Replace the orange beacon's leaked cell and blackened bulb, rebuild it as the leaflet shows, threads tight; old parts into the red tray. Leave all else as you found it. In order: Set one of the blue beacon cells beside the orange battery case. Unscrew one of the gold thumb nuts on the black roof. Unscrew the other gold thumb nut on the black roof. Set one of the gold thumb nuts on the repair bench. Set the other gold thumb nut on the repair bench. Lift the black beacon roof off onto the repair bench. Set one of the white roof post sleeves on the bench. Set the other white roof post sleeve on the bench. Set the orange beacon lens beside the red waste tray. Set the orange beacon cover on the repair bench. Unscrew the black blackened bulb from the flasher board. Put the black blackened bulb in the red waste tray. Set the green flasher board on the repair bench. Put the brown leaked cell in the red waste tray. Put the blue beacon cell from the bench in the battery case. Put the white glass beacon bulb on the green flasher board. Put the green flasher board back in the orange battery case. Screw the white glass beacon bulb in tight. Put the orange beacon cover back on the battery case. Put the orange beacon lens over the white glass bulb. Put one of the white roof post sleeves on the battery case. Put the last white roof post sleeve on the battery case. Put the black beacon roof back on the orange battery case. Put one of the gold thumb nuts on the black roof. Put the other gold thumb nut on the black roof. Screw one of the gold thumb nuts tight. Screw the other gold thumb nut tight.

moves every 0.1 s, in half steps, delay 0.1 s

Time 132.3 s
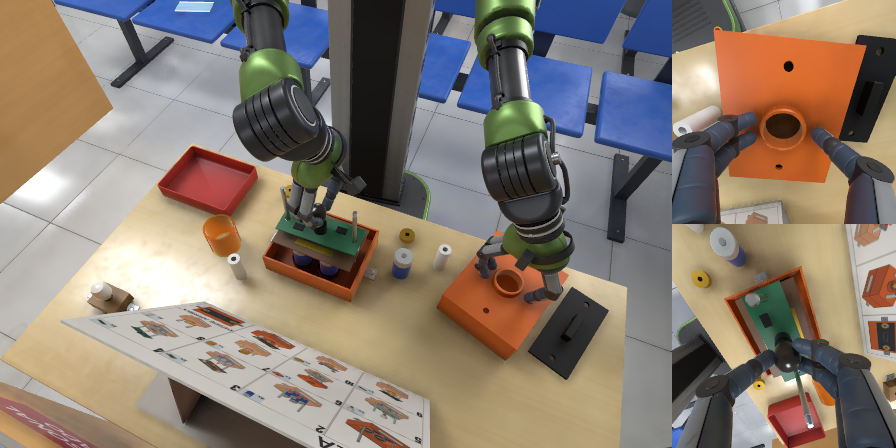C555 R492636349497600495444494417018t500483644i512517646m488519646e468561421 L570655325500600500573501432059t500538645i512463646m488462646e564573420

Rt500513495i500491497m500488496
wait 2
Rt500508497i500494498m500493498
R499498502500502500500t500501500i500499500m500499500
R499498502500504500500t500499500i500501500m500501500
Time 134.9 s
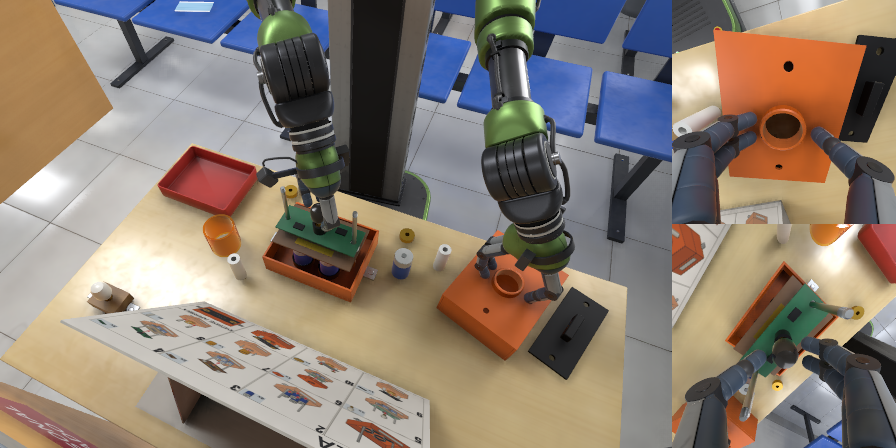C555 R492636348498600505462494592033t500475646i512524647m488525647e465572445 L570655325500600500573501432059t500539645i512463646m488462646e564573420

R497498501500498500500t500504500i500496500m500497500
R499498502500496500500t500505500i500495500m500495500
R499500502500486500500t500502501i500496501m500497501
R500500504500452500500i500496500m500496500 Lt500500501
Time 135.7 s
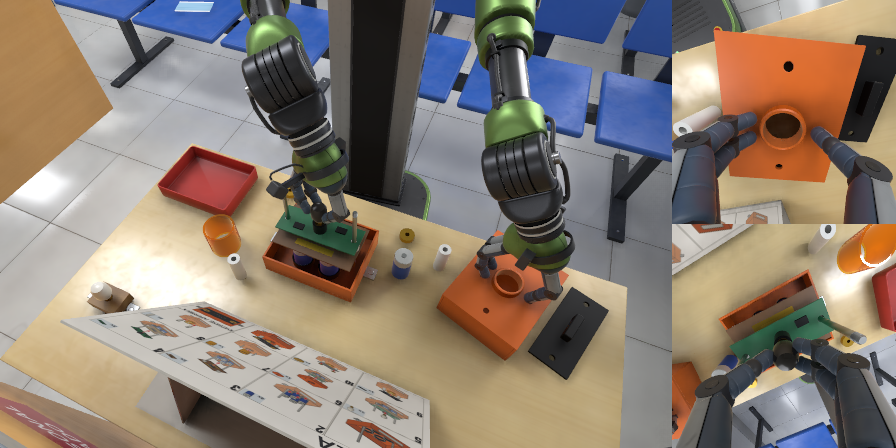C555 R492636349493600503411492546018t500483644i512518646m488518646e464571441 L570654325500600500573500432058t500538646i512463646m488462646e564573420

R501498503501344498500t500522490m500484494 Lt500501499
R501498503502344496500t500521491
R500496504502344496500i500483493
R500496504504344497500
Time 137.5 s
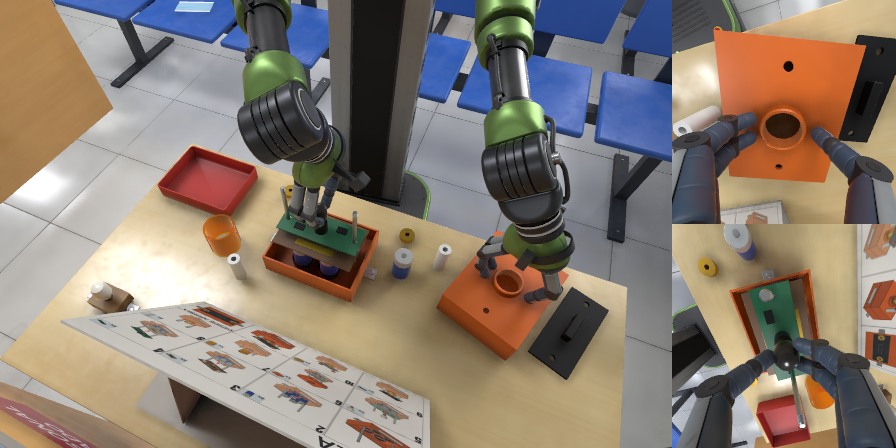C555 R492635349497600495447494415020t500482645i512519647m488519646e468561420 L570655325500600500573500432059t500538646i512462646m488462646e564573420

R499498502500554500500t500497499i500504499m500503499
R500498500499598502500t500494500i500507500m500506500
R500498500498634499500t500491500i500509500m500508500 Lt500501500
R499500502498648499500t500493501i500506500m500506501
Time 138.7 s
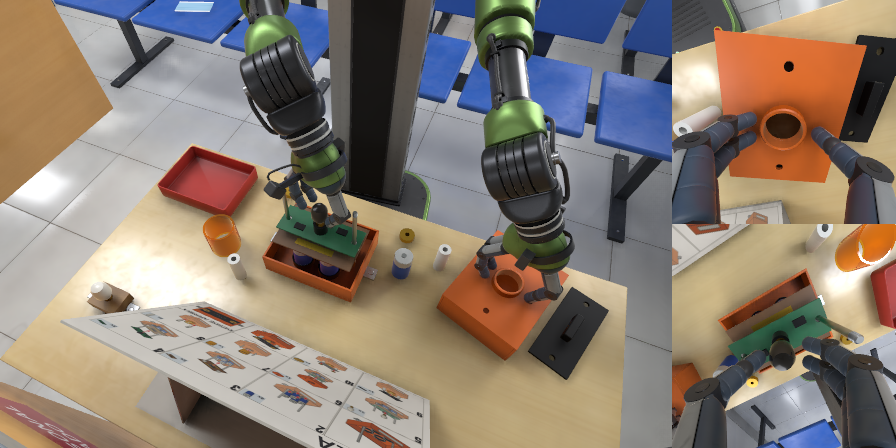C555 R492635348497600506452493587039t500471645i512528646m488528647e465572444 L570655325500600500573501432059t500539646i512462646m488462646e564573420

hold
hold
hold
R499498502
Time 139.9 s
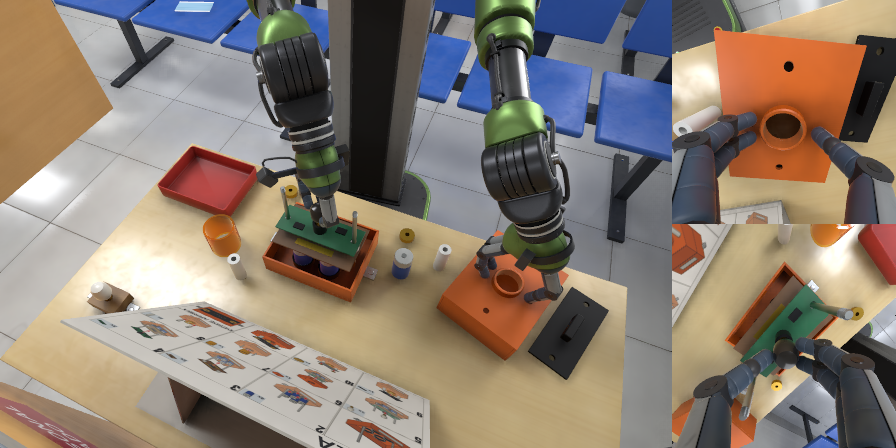C555 R492635348497600505456494589019t500482644i512519646m488518646e465572445 L570655325500600500573501432059t500539646i512462646m488462646e564573420

R500500504500400500500t500534480i500472487m500473487
R501498503500370500500t500530484i500473489m500475489 Lt500500499
R501498503501354498500t500528485
R501498503501346498500
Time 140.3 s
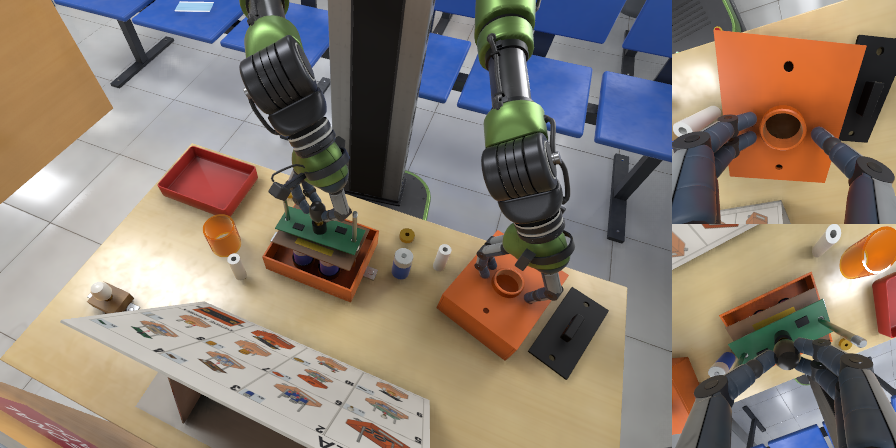C555 R492635348493600503409492540017t500484643i512519646m488517645e464571440 L570655325500600500573501432059t500539645i512462646m488462646e564573420

R501498503502344496500m500476489
R501498503502344496500t500527486i500475489m500477490 Lt500500501i500500501m500500501
R500498504502344496500
R500496504502344496500t500526487
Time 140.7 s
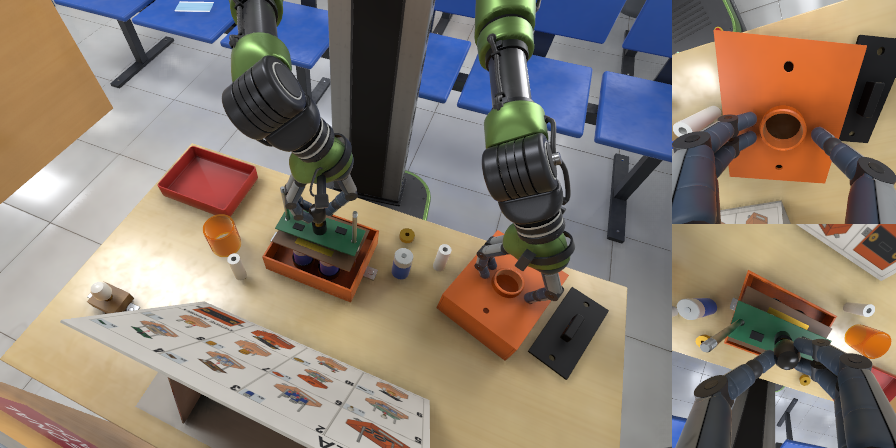C555 R492636348494600496410493456017t500484643i512519646m488517645e465566429 L570655325499600501573501432059t500539645i512463647m488462647e564573420

R500496504503354499500m500478490
R502496505503396499500
hold
hold
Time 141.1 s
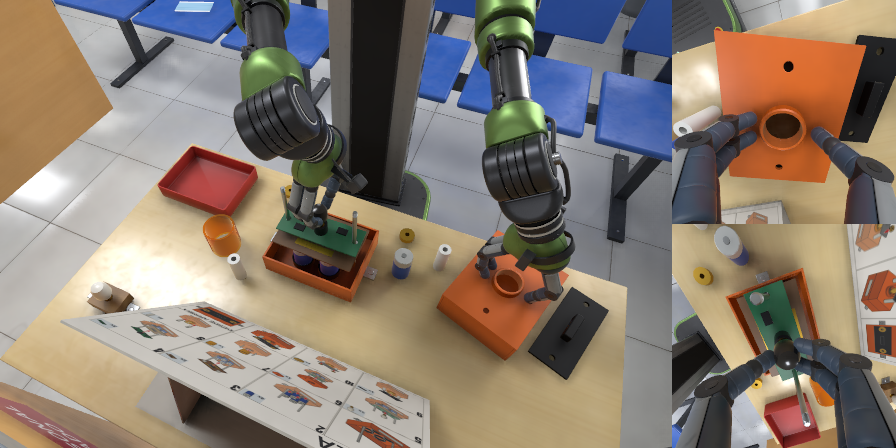C555 R492635349497600494446494416017t500484643i512519646m488517645e468562421 L570655325499600501573501432059t500538645i512462647m488462647e564573420

R500498504502494501500
hold
Rt500524488i500477490m500479491
R499498502t500512495i500488496m500490496
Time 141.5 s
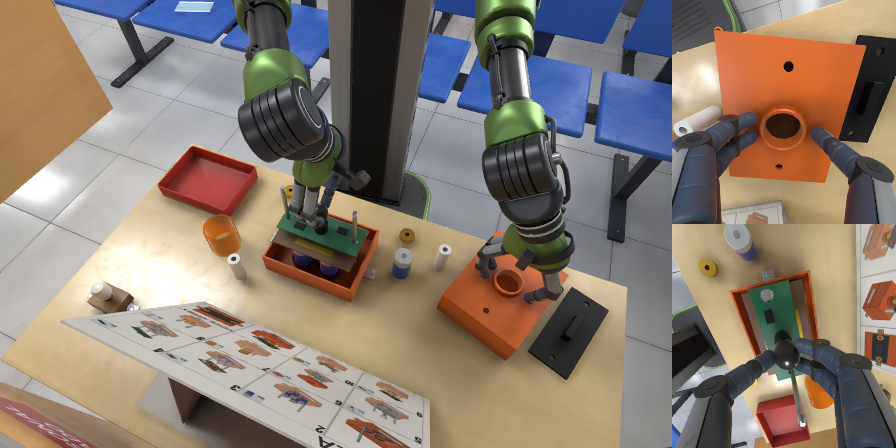C555 R492635349497600495448494415017t500483643i512519646m488517645e468561420 L570655325499600501573501432059t500539646i512463647m488463647e564573420

Rt500499500i500500501m500500501 Lm500500499
R499498502500504500500t500498500i500502500m500502500
R499498502500506500500t500498500i500503500m500503500 Li500500499
R499498502500536500500t500497500i500504500m500504500
R500498500500582500500t500493501i500507500m500508500
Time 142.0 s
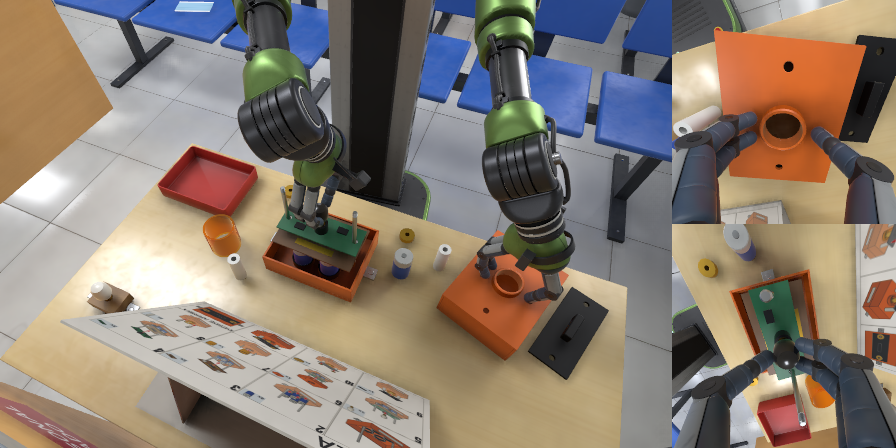C555 R492635349496600495446494416023t500480643i512521646m488519646e468561420 L570655325499600501573501432059t500538646i512463647m488463646e564573420

R500498500500622500500t500491501m500509500
R499500502498644499500t500493501m500506500
R501498503498652499500t500496501 Li500500501m500500501
R501498503499654497500m500501501
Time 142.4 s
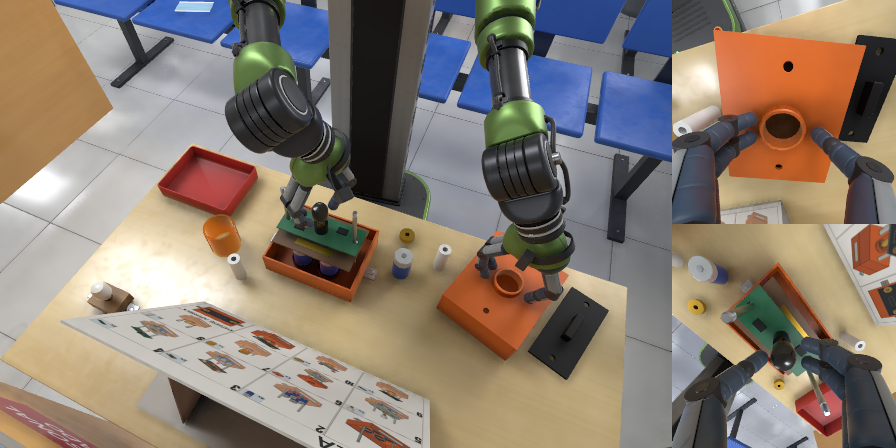C555 R492635348493600499403493476038t500472645i512528646m488527646e465567430 L570655325500600500573501432059t500538645i512463646m488463646e564573420

R502498501499654497500
R500498500496654498500
R500498500496652500500
R500498500496648500500
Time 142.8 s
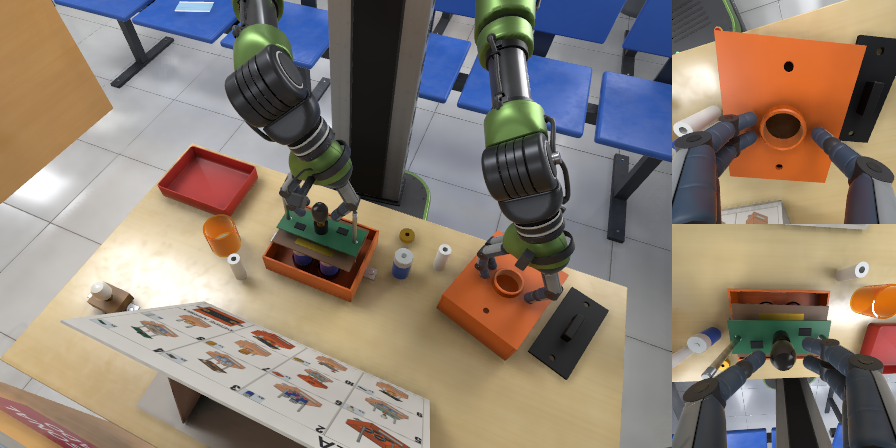C555 R492635348494600504413492549040t500471645i512528646m488528647e464571441 L570655325499600501573501432059t500539646i512463647m488463647e564573420

R501498498496624500500
R501498498496580500500
hold
R500498500498514499500 Li500500499m500500499
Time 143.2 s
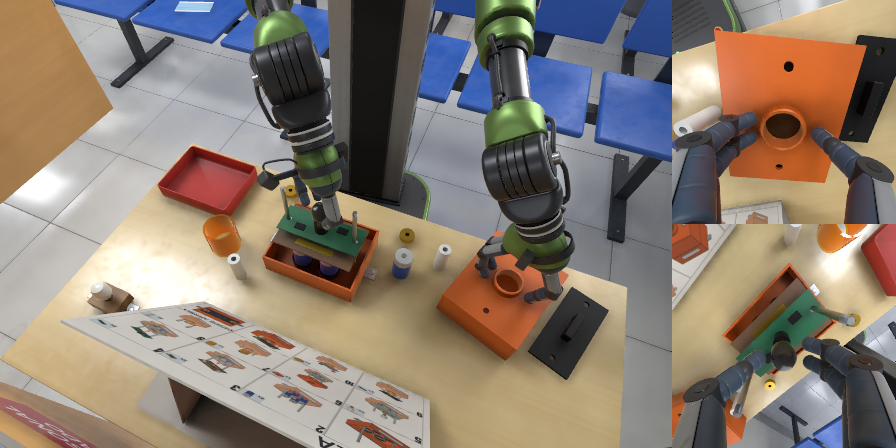C555 R492635348497600506460494592040t500471645i512528646m488528647e465572445 L570655325499600501573501432059t500539646i512463647m488463647e564573420

hold
hold
Li500499500
Rt500503500i500497500m500496499
Rt500511500i500489500m500489499
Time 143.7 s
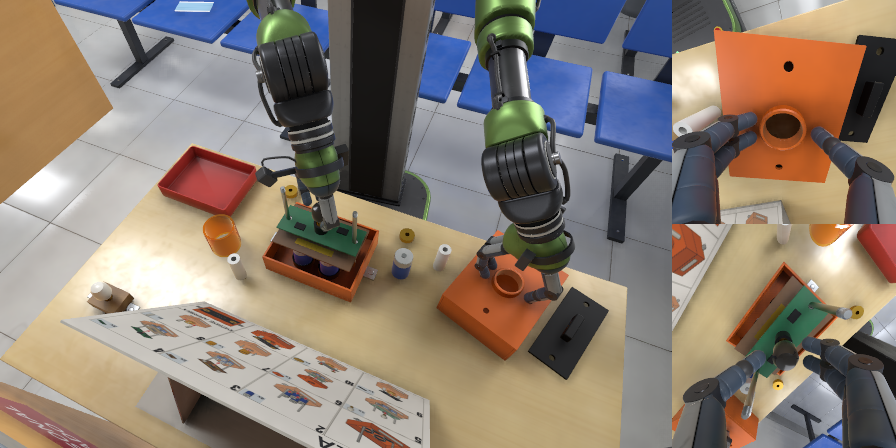C555 R492635348498600505462494592039t500471645i512528646m488528647e465572445 L570655325500600500573501432059t500539646i512463646m488463646e564573420

R498500504499498502500t500508498i500494499m500493498
Rt500501500i500499500m500499500
R498500504500498500500t500504501i500496501m500496501
R501500503500496500500t500502501i500497501m500498501
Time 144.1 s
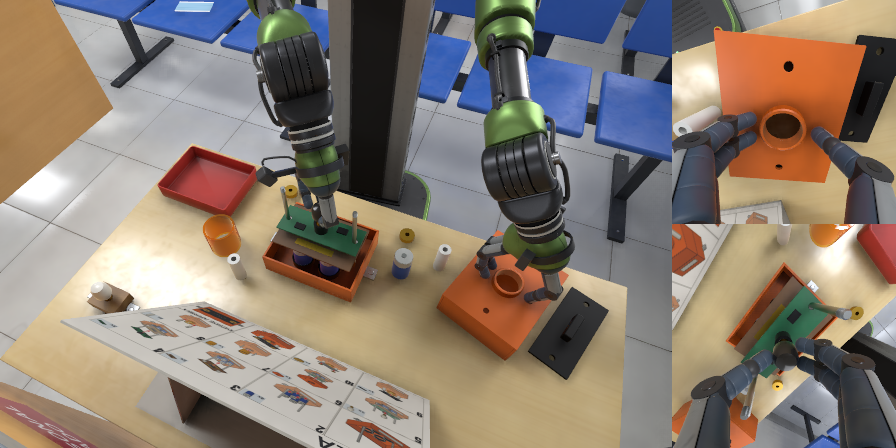C555 R492635348497600505461494592027t500478645i512522646m488522646e465572445 L570655325500600500573501432059t500539646i512462646m488463646e564573420

R501500503500490500500i500496500m500496500
R501500503500456500500t500508497i500494498m500494498
R500500504500414500500t500521490i500484493m500484493
R501500503500378500500t500527486i500479491m500478491
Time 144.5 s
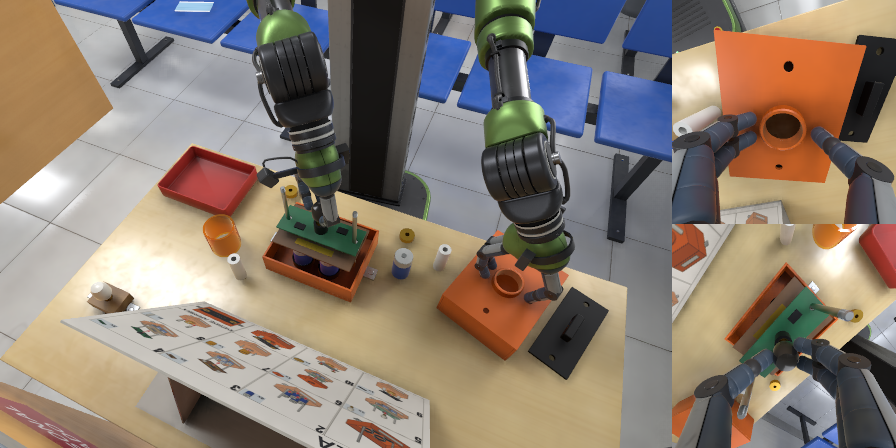C555 R492635348496600505444493583019t500482644i512517646m488519646e465572444 L570655325500600500573501432059t500539646i512462646m488463646e564573420

R501498503501358498500t500523488i500482492m500480492
R502496501501350498500t500524489i500481493m500479492
R501496503501346498500t500523489
R501498503502344496500i500481492 Lt500501500
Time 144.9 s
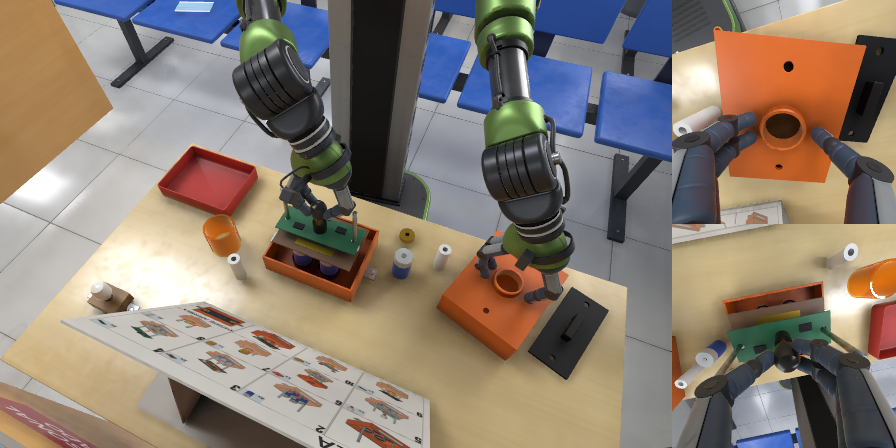C555 R492635349492600502404492528017t500483644i512517646m488519646e464569436 L570655325500600500573501432059t500538646i512462646m488463646e564573420

R500498504502344496500
R500498504504344497500
R500496504503346499500
R500496504503378499500t500522490i500482493
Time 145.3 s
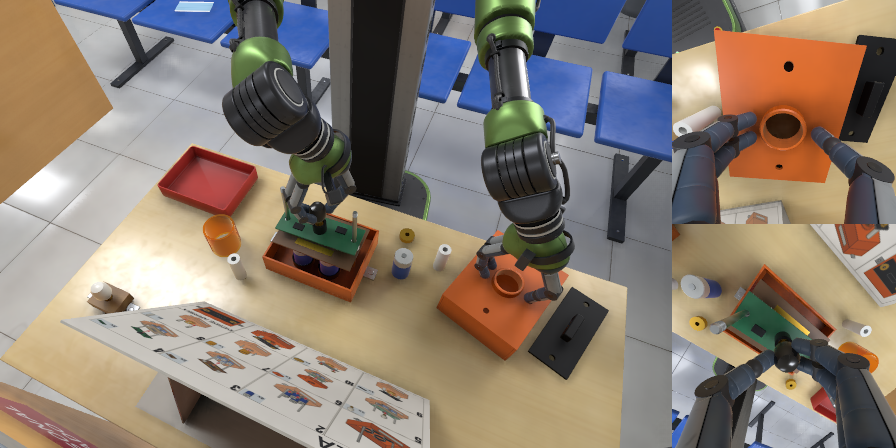C555 R492635348495600495423493436017t500483644i512517646m488518646e467564424 L570655325500600500573501432059t500539645i512462646m488463646e564573420

R500496504503426499500
hold
hold
hold
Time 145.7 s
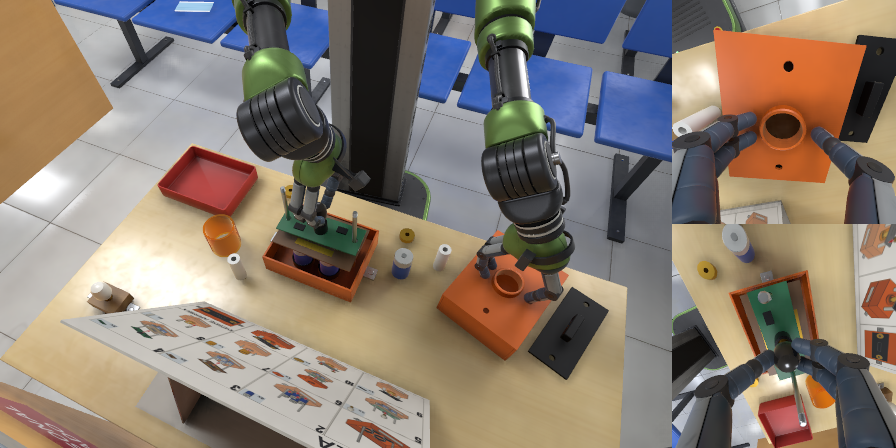C555 R492635349497600495447494415017t500483644i512517646m488518646e468561420 L570655325500600500573501432059t500539645i512462646m488463646e564573420

hold
Rt500515494i500488495m500486495 Lm500500501
Rt500503499i500497499m500497499
R499498502500504500500t500499500i500501500m500501500
R499498502500514500500t500498500i500502500m500502500
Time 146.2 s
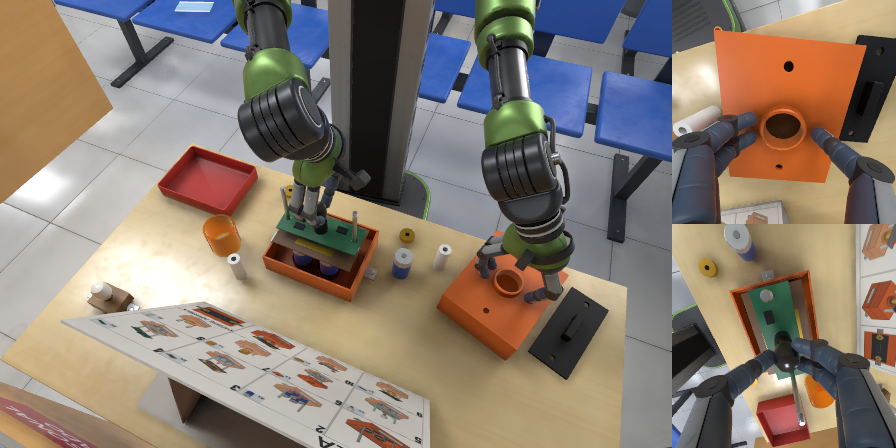C555 R492635349497600495448494415019t500482644i512517646m488519646e468561420 L570655325500600500573501432059t500539645i512462646m488463647e564573420

R499498502500554500500t500497500i500503500m500503500
R499498502500598500500t500495500i500507500m500505500
R502498501498632499500t500491500i500509500m500507500
R501498503498648499500t500493501
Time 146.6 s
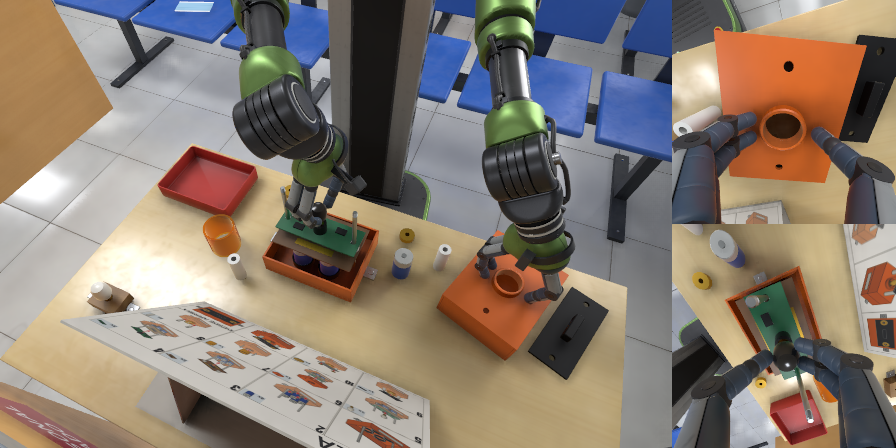C555 R492635348494600496423493437028t500478644i512522646m488523646e466564425 L570655325499600501573501432059t500539645i512462646m488462647e564573420

R501498503499654497500t500495501 Lt500500501
R501498503499656497500
R500498500499656497500
R500498500496654498500
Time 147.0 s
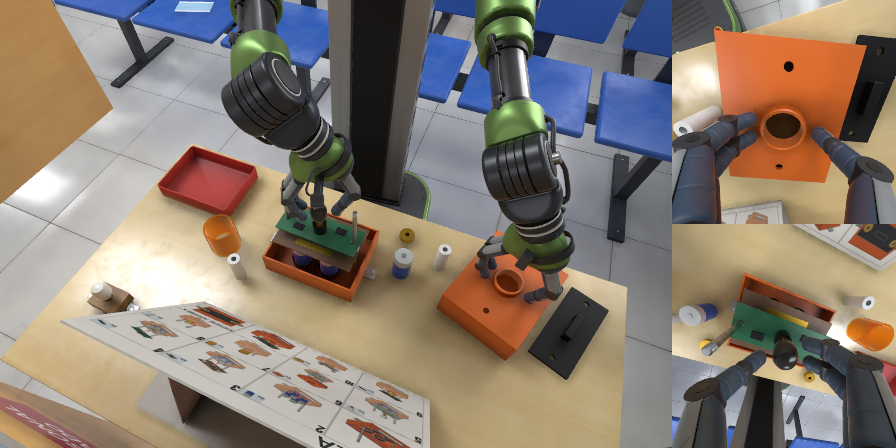C555 R492635349493600503404493527039t500471645i512528646m488528646e464570437 L570654325500600500573501432059t500539646i512462646m488463647e564573420

R501498498496650500500
R501498498496642500500
R502498496496606500500
R501498498496562500500 Lt500500499
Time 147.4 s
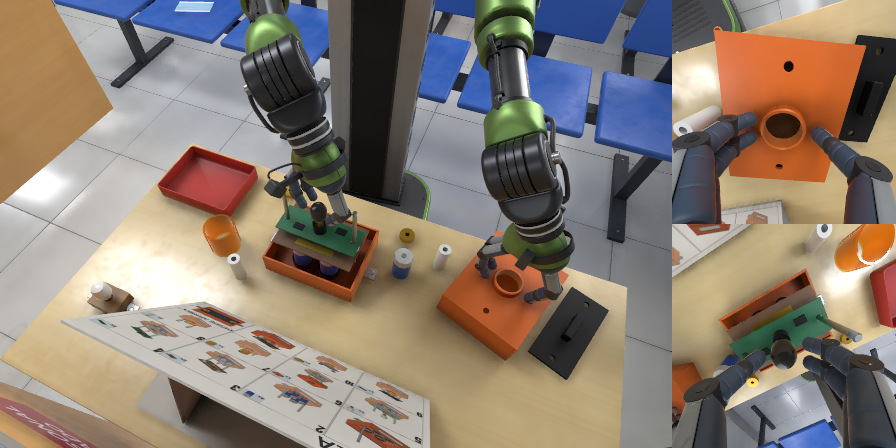C555 R492635348497600506452493587039t500471645i512528646m488528646e465572444 L570654325500600500573500432059t500539646i512462646m488463647e564573420

hold
hold
hold
hold
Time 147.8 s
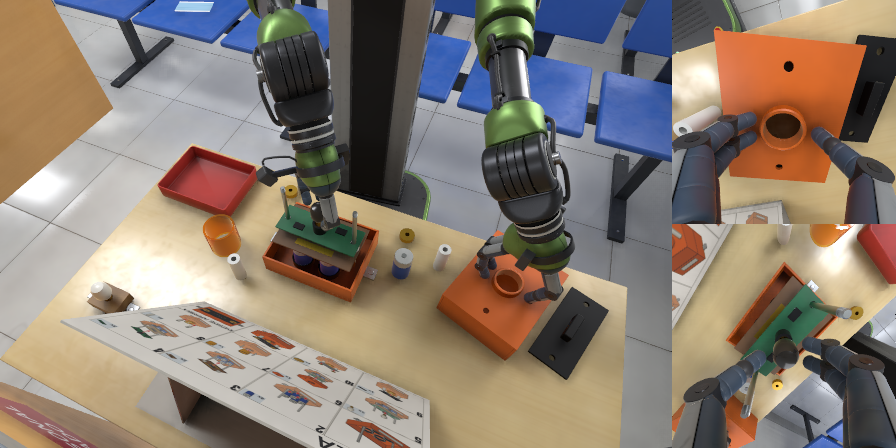C555 R492635348497600505462494592039t500471645i512528646m488528646e465572445 L570655325499600501573501432059t500539645i512462646m488463647e564573420

Rt500506500i500494500m500494500
Rt500511500i500489500m500489500
Rt500505500i500496500m500496500
R499500502500496500500t500510497i500493498m500492498
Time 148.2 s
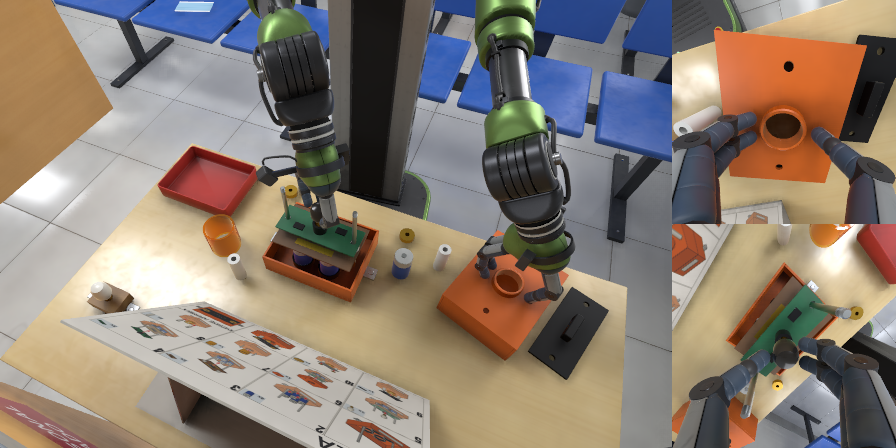C555 R492635348497600505461494592025t500479645i512521646m488521646e465572445 L570655325499600501573501432059t500539645i512462646m488463647e564573420

R499500502500480500500t500502500i500498500m500498500
R498500504500458500500t500503501i500497501m500496501 Lt500500501
R500500504500420500500t500502500i500499500m500499500
R500500504501386498500t500517492i500487495m500488495
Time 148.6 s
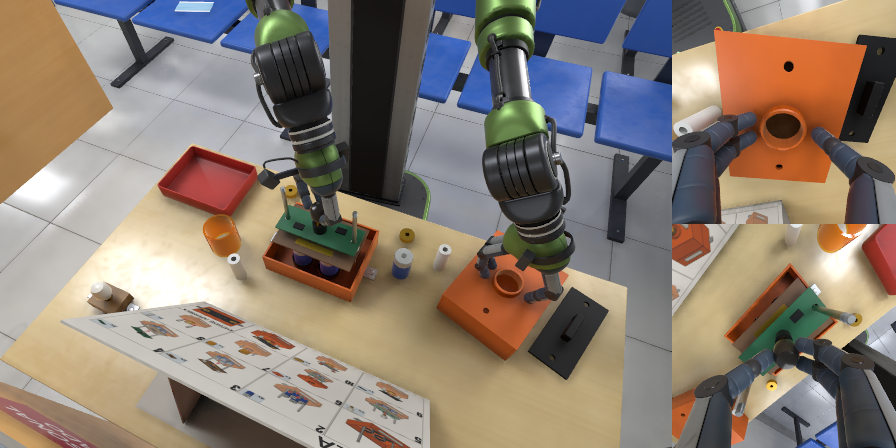C555 R492635348496600505444494583022t500481646i512520647m488519647e465572444 L570655325499600501573501432059t500538646i512462646m488463647e564573420

R501494503501360498500t500529483i500478490m500479490
R502488501501354498500t500526485i500479491m500480491
R502486501499388497500t500525487i500477491m500478491
R502490501499434497500t500525487i500475490m500477490
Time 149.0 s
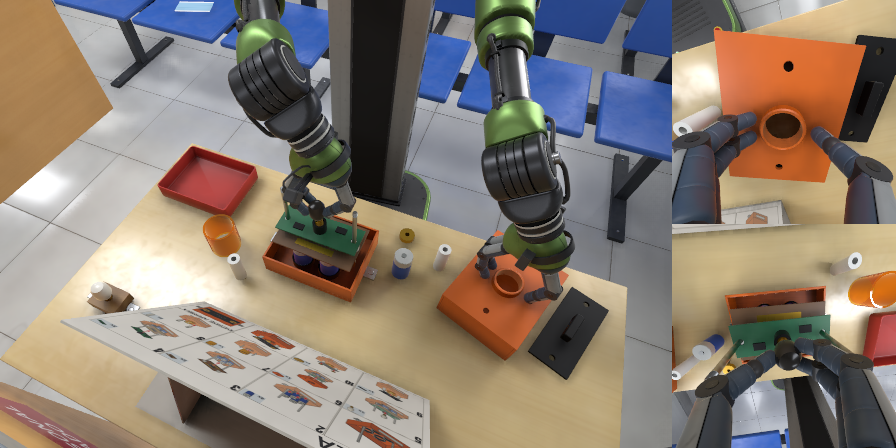C555 R492634348493600501403493523017t500485643i512520646m488518646e464570437 L570655325500600500573501432059t500538646i512462646m488463647e564573420

Rt500526486i500474489m500476489
R501498503 Lt500501500
hold
hold
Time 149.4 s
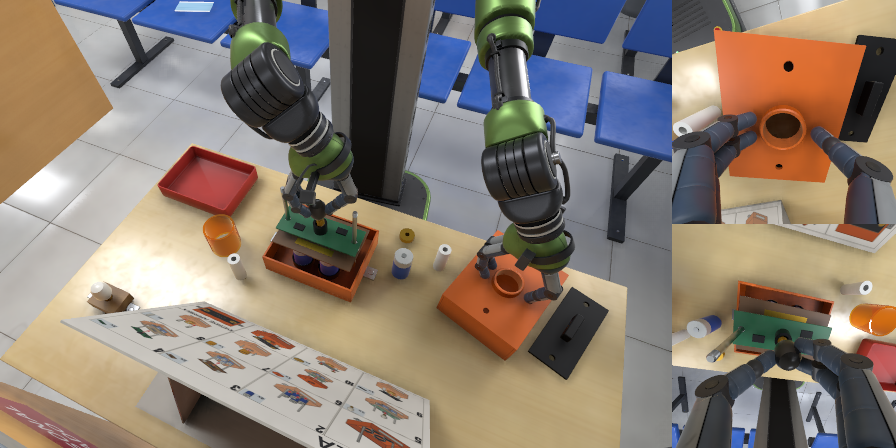C555 R492634348494600500401494511017t500485643i512520646m488518645e464569436 L570655325500600500573501432059t500539646i512462646m488463647e564573420

R498464504 L496470503502502501500
R492430507496500500500 L486440506502506501500
R470394523487500500500 L450420515500522500500
R443384545474498503500 L411420529501538498500
R412402572459498502500 L377428539503554499500
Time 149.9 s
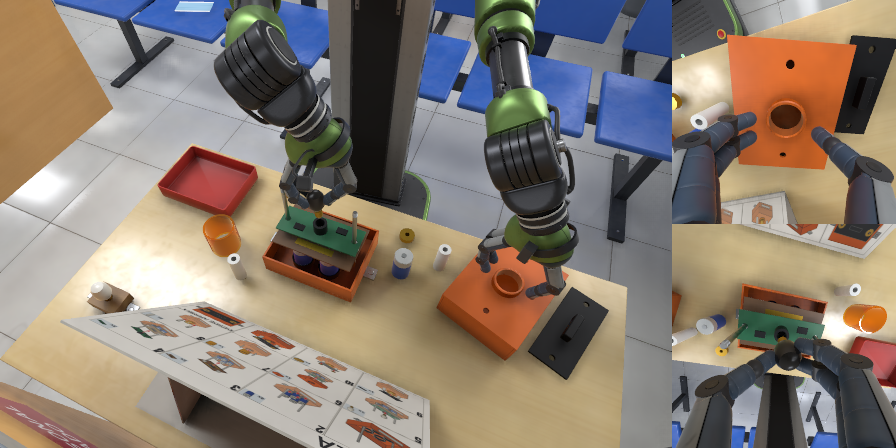C555 R490623349494600496401494511017t500485643i512520646m488518645e463571442 L566646326499600501569501427059t500539646i512462646m488463647e563574425

R387438591446498504500 L361434544503560499500
R376494599442498504500 L355438543504564502500
R377542597439500505500 L354440545504564502500
R382580591442500504500 L353440542504566502500
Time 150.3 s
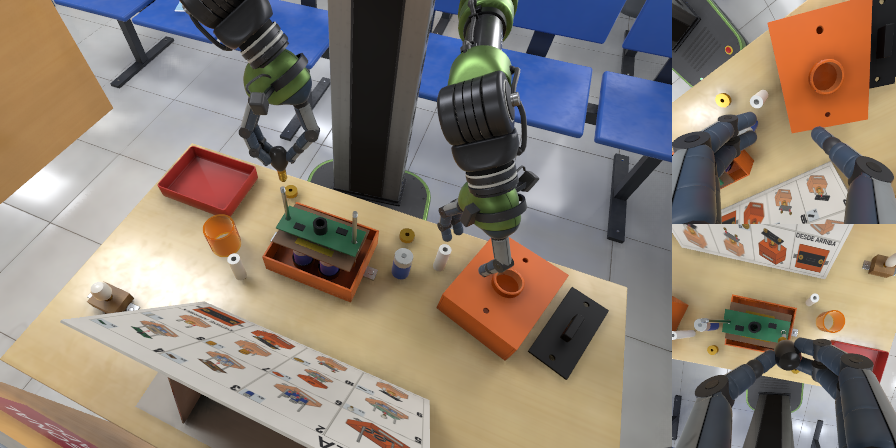C555 R470615364493593464401497511017t500485643i512520646m488518645e459575471 L542634334501600502537502407059t500539646i512462646m488463647e562575430

R389602587444500505500t500525487 L355442543504566500500
R392612584448500505500 L356444541505566503500
R392616584451500504500 L354450540505566503500
R392618584448500505500 L356480541505564503500
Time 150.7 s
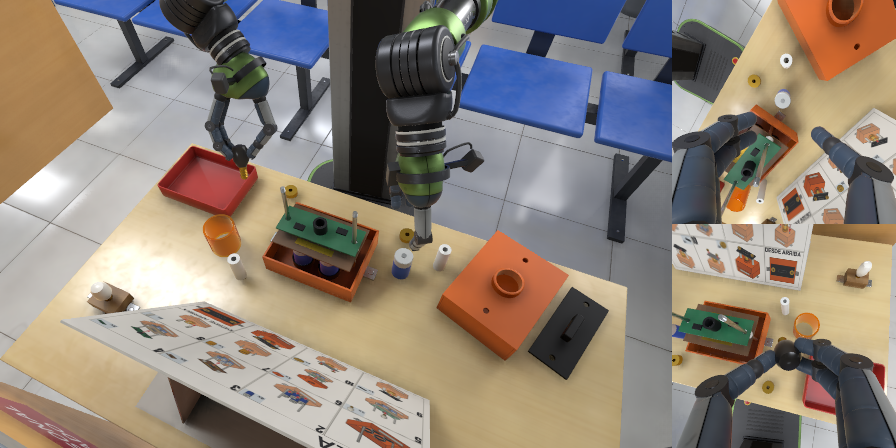C555 R455629375493581441401499511017t500485643i512520646m488518645e467572493 L521626339502600504506504400059t500539646i512462646m488463647e560575430

R393618583445500506500 L359518539505562503500
R397620580445502506500 L376564536505554503500
R404620575450502506500 L397596531504546504500
R426612557460502504500 L426606523503532504500
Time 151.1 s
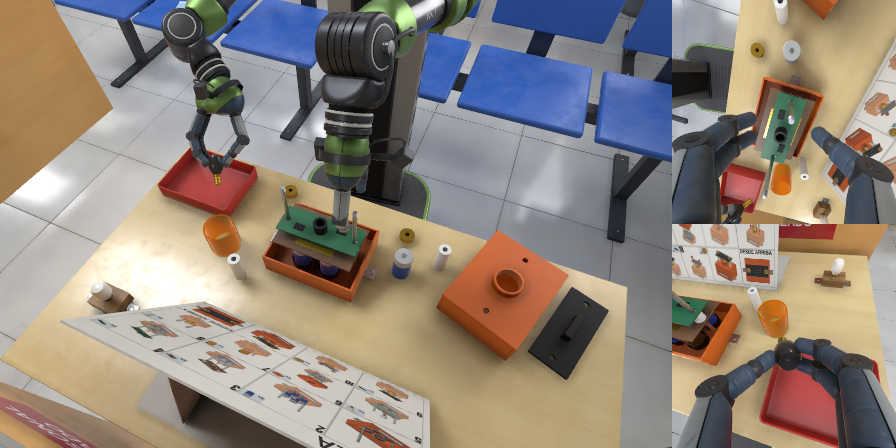C555 R437648387492560420401500510017t500485643i512520646m488518645e477572484 L499630345504600506473507404059t500539646i512462646m488463647e555574426

R452598538474502503500 L452598516501522503500
R476568521 L475568510
R490538511 L490540506
R499516506499500502500 L499516502
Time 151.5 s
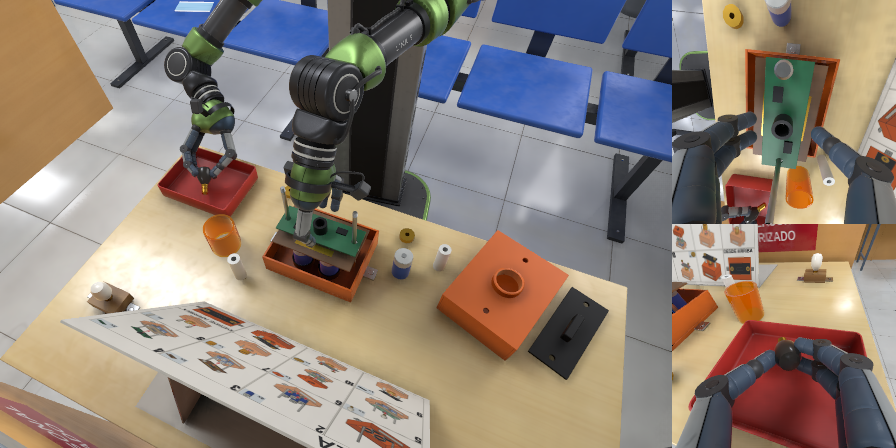C555 R429663393490547412401500511017t500485643i512520646m488518645e468575474 L491644348504600506461507408059t500539646i512462646m488463647e552573425

hold
hold
hold
hold
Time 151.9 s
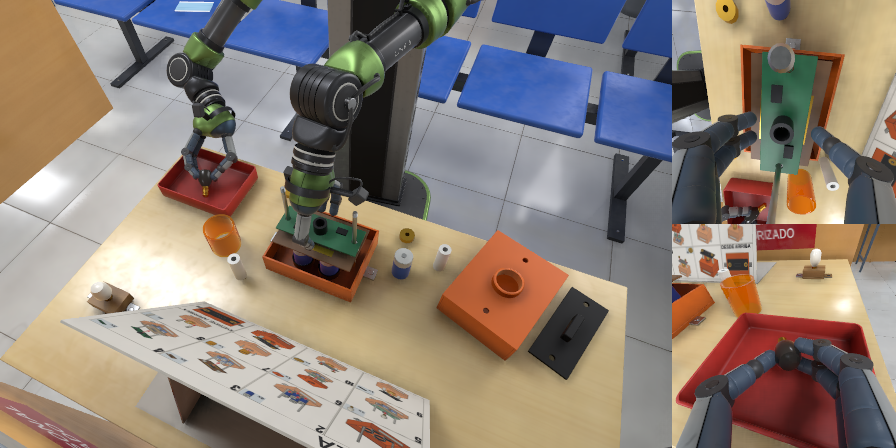C555 R429664394490547412401500511017t500485643i512520646m488518645e467575474 L491646348503600506461507408059t500539646i512462646m488463647e552573424

Rt500525488i500474488m500475489
hold
L503498504
hold
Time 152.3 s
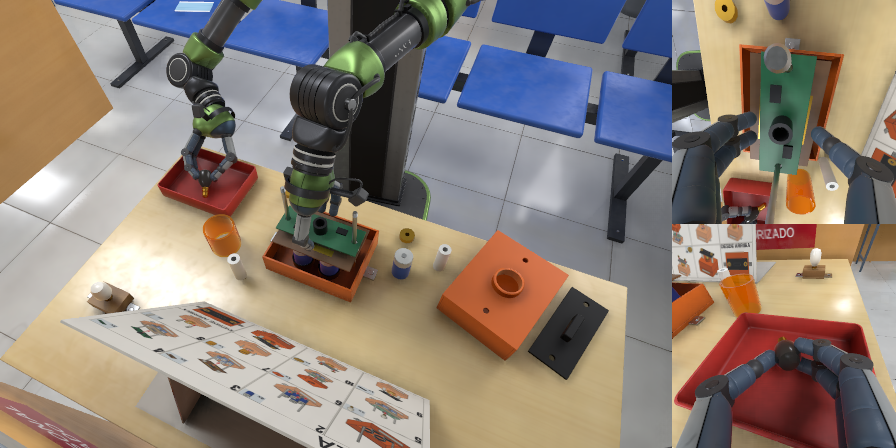C555 R429664393490547412401500511017t500484643i512519646m488517645e467575474 L491646348503600506461507408059t500539646i512462646m488463647e552573424

hold
hold
Rt500525488i500475489m500477490
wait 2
Rt500513495i500487495m500488495 L504498502t500491500i500508501m500509500
Rt500501500i500499500m500499500 Lt500488500i500512501m500512500
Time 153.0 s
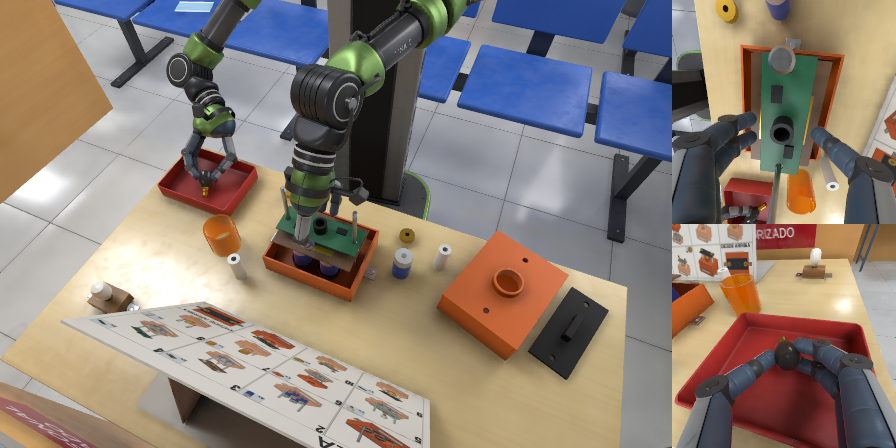C555 R429664393490547412401500511017t500484643i512519646m488517645e467575474 L491646348503600506461507408059t500539646i512462646m488463647e552573425

Rt500499500i500501500m500501500 Lt500488499i500512500m500512499
Rt500498500i500503500m500503500 L502498501t500487500i500513500m500513500
Rt500497500i500504500m500504500 Lt500487500i500513500m500513500
Lt500495499i500504499m500504499
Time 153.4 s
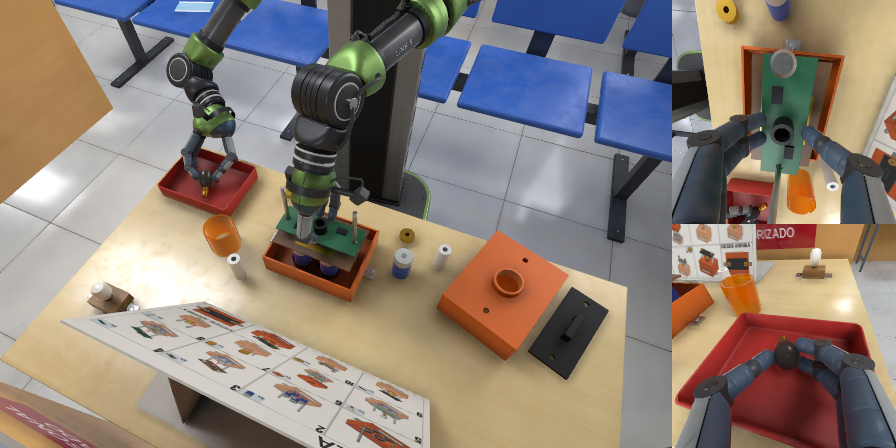C555 R429664393490547412401500511023t500481644i512522646m488520646e467575474 L491645348503600506461507408026t500522646i512478647m488479647e552573425

Lt500482493i500515495m500514495
Ri500500499 Lt500496499i500503499m500503499
Rt500499500i500499500m500501500 Lt500486495i500512497m500511497
Rt500497500i500501500m500502500 Lt500475488i500521492m500521492
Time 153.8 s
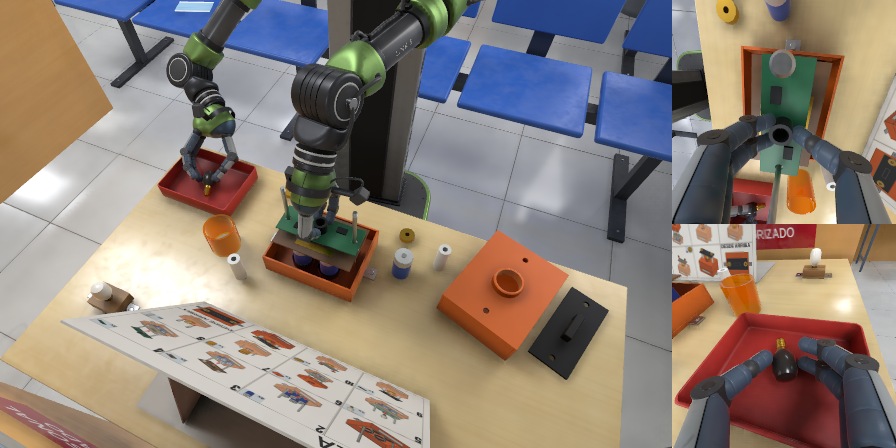C555 R429664393490547412401500511027t500479644i512523646m488523646e467575474 L491645348503600506461507408016t500517645i512483646m488483646e552573425

Rt500496501 Lt500467480i500528487m500528487
Rt500496501i500502501m500502501 L502494501t500470483i500525488m500524489
Rt500497501 L501468503t500474485i500523489m500522490
L503436504t500476487i500522490m500521491
